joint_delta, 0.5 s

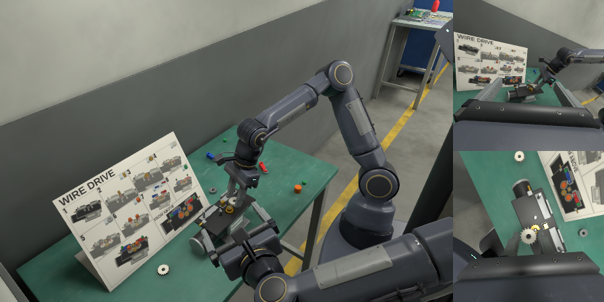R joints 0 33 41 98 141 -58 1, 457 -1 967, 17 23 -96, 81 -59 0, 37. L joints 28 -17 -6 121 64 72 84, 371 235 1144, 65 -73 -21, -68 -69 26, 110. Torso joints 449. Base. Camera 196 664 1664, 32 -75 -59, -93 -38 -2

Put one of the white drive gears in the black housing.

R494587506407480473394490 L500500499500500501500500 B500500500
